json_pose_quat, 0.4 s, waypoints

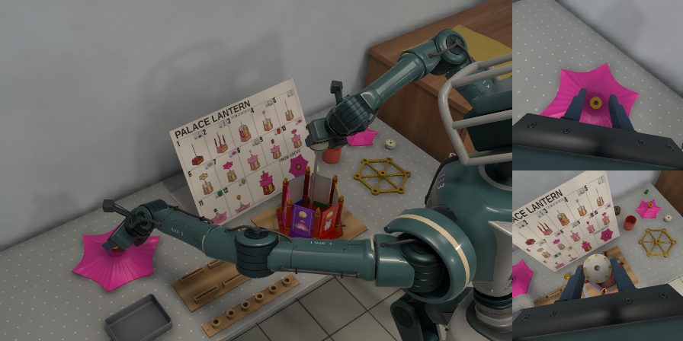R 433 74 311, 54 -24 -81, -40 -92 0, 46. L 708 523 67, 62 25 -74, 37 -93 -1, 41. Base. Camera -202 918 1175, 52 -52 -68, -69 -72 2
{"right": {"position": [0.433, 0.074, 0.311], "rotation": [0.064, 0.930, -0.195, 0.304], "gripper": 0.046}, "left": {"position": [0.708, 0.523, 0.067], "rotation": [0.071, -0.917, -0.175, -0.352], "gripper": 0.041}, "base": [0.000, 0.000, 0.000]}

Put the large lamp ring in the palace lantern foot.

{"right": {"position": [0.433, 0.074, 0.156], "rotation": [0.064, 0.931, -0.194, 0.303], "gripper": 0.037}}
